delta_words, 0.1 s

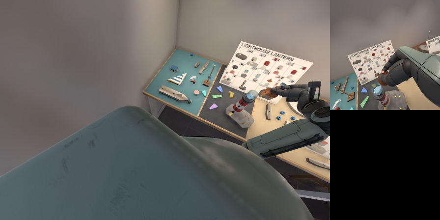R 518 468 346, -28 68 67, 93 0 38, 0, tips 20 42 148, 22 68 150, 8 54 76, -13 51 67. Base. Head 53 63. Camera 788, 0 89 46, 100 0 0

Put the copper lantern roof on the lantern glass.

R right 1 near 2 tipaway 0t502519493i502482493m500500500r500499501 B500500510
